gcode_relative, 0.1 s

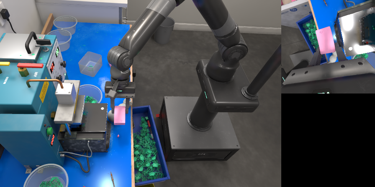R 601 336 168, 0 32 -95, 100 -1 0, 44. Camera 591 801 856, -9 -62 -78, -100 4 8

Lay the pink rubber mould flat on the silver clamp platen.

G91 G1 X8.3 Y-2.2 Z3.7 A0.0 B0.0 C0.0 S38.0
